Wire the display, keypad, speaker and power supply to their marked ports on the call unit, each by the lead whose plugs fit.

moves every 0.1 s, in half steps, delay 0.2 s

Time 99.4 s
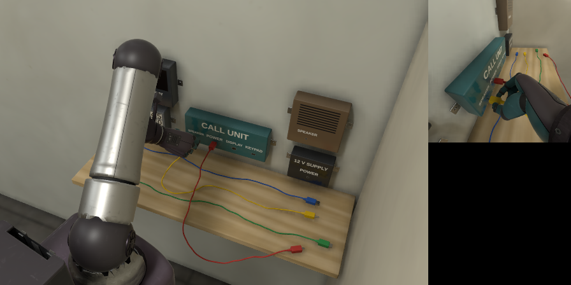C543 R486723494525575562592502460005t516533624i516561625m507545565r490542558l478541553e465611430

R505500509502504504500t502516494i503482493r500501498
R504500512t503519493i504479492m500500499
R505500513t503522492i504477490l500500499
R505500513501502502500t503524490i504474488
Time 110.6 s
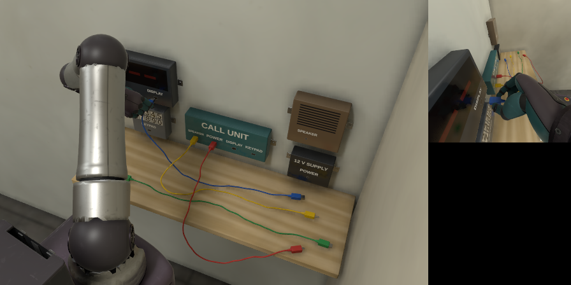C543 R452693505539571558581504441005t516533624i515562626m507545564r490542557l478542552e448608429

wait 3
R504500503490502498500
R505500509480504497500
R503502510478504498500
R502502508483504498500
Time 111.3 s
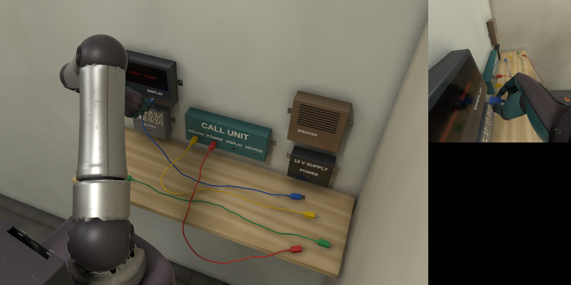C543 R452693505540572557581503441006t516533624i515562626m507545565r490542557l478542552e448609429

R503500505
R503498505
R506496506
R506498506
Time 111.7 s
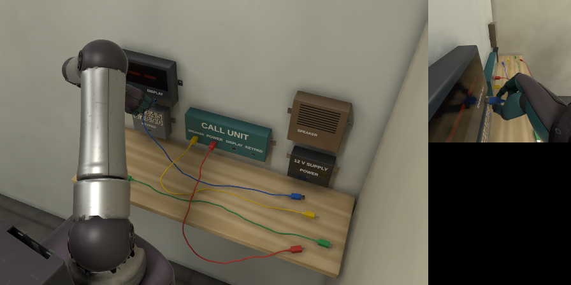C543 R453694507542577548579495439006t516533624i515562626m507545565r490542557l478542552e447613432

R505498504
R505498504
hold
R503498501
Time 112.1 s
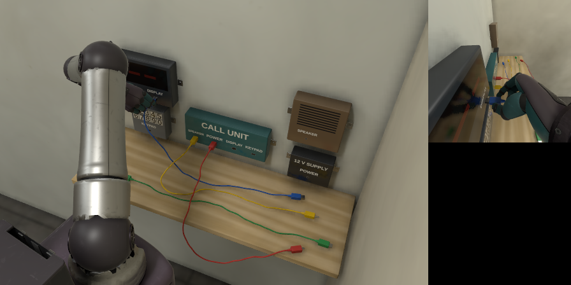C543 R453694508542577548579495439006t516533624i515562626m507545565r490542557l478542552e447614432

Ri501493498r500500501
Rt501507498i502492497
Rt501508498i502490497m500500499r500501499
Rt501510497i501489496l500500499
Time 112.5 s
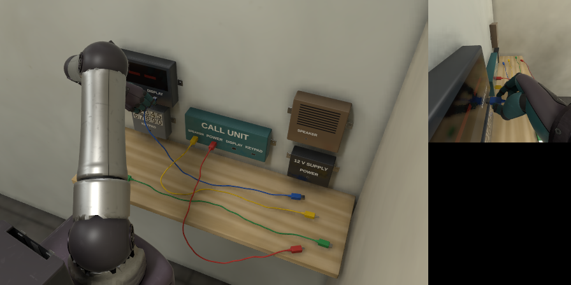C543 R453694509542577548579495439005t515533624i515562626m507545565r490542557l478542552e447614433

Rt501511497i501488496
Rt502513496i502487496m500500499
hold
hold
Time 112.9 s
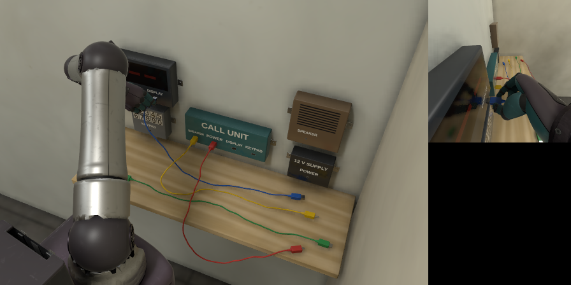C543 R453694509542577548579495439005t515533624i515561625m507545564r490543557l478542552e447614433

R502500499t503520493i503480492l501500500
R504500503503502501500t504526489i505474488
R504500507t504527489i505473488
R505500509503504501500t505527489
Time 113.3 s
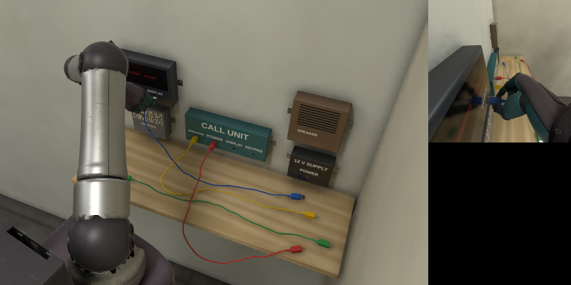C543 R453694509542577548579495439004t515534624i515560625m507545563r490543556l478542551e447614433

R506500511501504502500i505473487
R507500512502504504500i505472487
R506500511
R508500511504502503500
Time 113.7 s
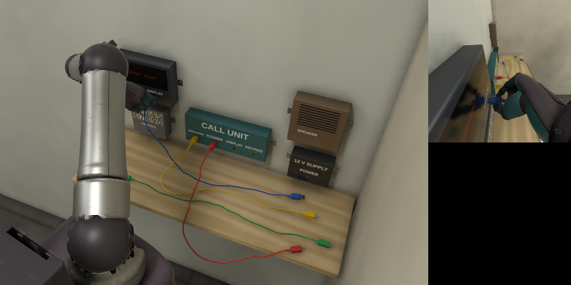C543 R454694510542577548578496437003t514535623i516561625m507545563r490543556l478542551e447616433

R509502513503502501500
R510502515
R508502516
R508504516
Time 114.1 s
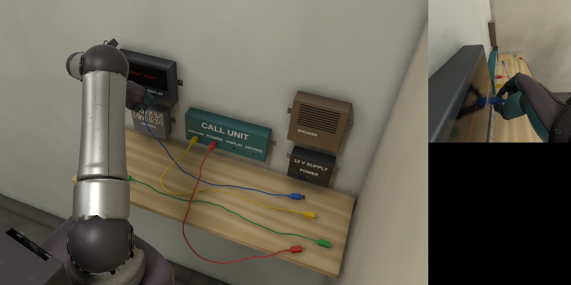C543 R454694511542577548577498436003t514535623i515561625m507545563r490543556l478542551e447617434

R510504515t508524490
R514502513t506524490
R514500513
R514498513
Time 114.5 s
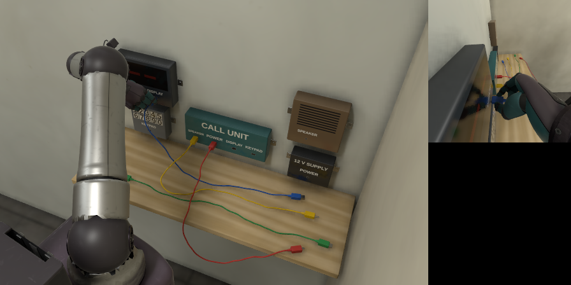C543 R454694512542577548577498436001t512537623i515562625m507545563r490543556l478542551e447618434

R509500513
R506500511
hold
hold
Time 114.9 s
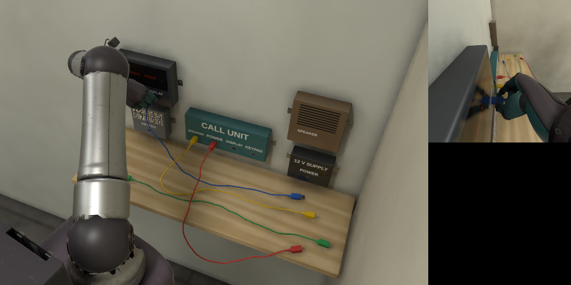C543 R455694513542577548577498436001t510537622i515562625m507545563r490543556l478542551e447618435

hold
R505502504500496500500
R504500498499494498500
R503500496498494496500
R502500495498494496500t506518493i504477491
Rt501507498i501492498
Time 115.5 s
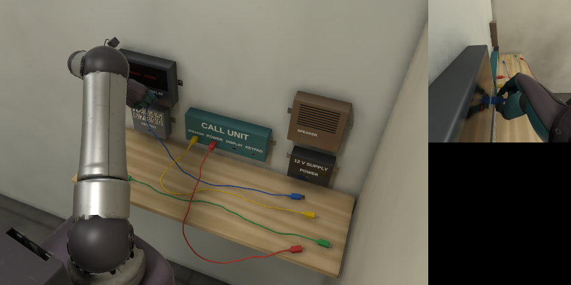C543 R454694512542577548578497437001t511537623i515562626m507545563r490543556l478542551e447617434

Rt499500500i500501500
Rt499498500i500503500
Rt499496500i500505500
Rt502491500i500506499m500499505r500499502l500499501
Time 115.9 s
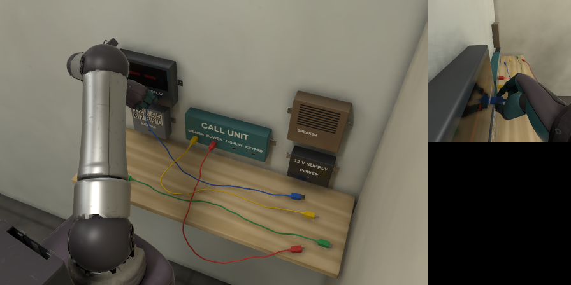C543 R454694512542577549579495439003t511536623i515563626m507545563r490543556l478542551e447617434

R501498497t504490501i500503500m500499504r500498506l500498505
Rt504494501m500500506r500499505l500499504
Rm499500506r500499503l500499503
Rm500500503r500500502l500500502
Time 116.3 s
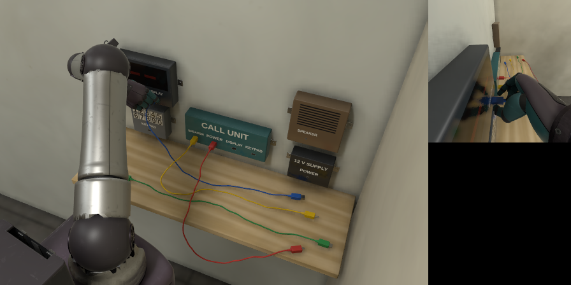C543 R455694512542577548579495439014t513528623i515569625m507544567r490542559l478540553e447617434

Rm500500502
Rm500500502r500500502l501500502
Rr500500502
Rm500500502l500500502
Rm500500502r500500502
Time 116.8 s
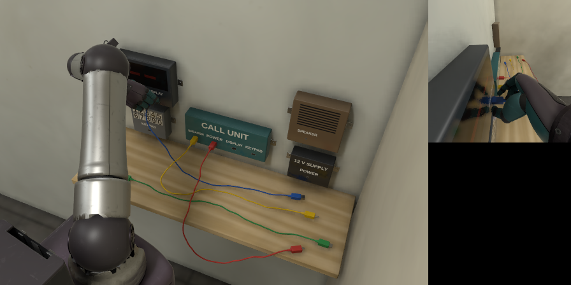C543 R455694512542577548579495439016t515525624i515569626m506543573r490541564l479540558e447617434

R500496496r500499501l500500501
R498492492r500499501
R492484484500498500500
R487476475500492500500
R479468459500482500500
R474464442503470501500
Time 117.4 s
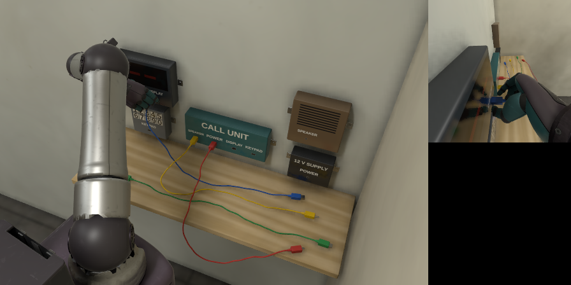C543 R454693512542577548579495439016t515525624i515569626m507543574r490540566l478540559e447616433

R470466421503456501500
R467474404502444504500
R467488391502434504500
R468502384502430504500
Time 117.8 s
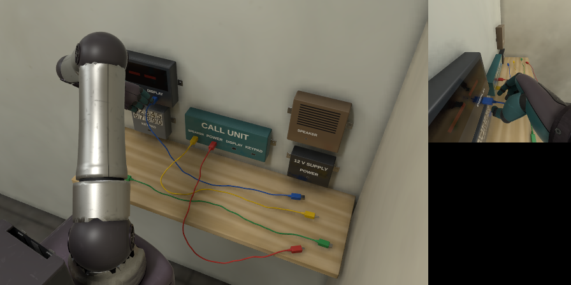C543 R449688504534576555588496452016t515525624i515569626m507543574r490540566l478540559e449604425

R471520382502428504500
R480536389501428502500
R491556401501428502500
R502574418501428502500
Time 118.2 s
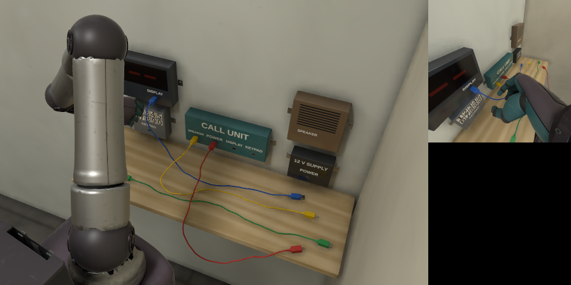C543 R443687486508575565599498490016t515525624i515569626m507543574r490540566l478540559e453588408

R513590439500430504500
R520598460500434504500
R523604479500436504500
R523606497500434504500e607584586
